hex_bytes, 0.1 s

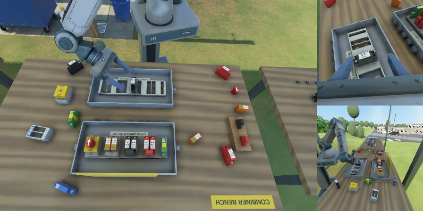R -113 511 381, 74 64 -19, -25 0 -97, 78. Base. Camera 606, 4 89 45, 100 -5 0

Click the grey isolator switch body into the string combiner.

7D684B7BB7057F68E22D8800800800
